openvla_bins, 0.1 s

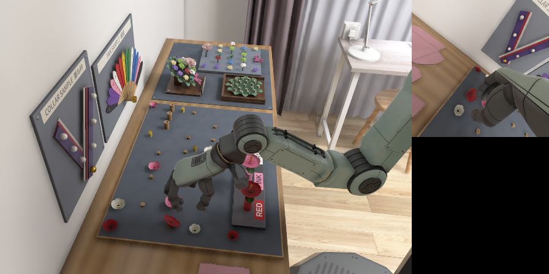R -41 172 932, -6 78 63, -99 -10 3, 33, tips 19 30 149, 31 82 150, 8 83 149, -13 48 80. Base. Camera 809, 4 -78 -63

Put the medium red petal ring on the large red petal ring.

125 130 129 126 140 136 114 128 125 128 128 131 129 128 131 128 128 128 128 128 128 128
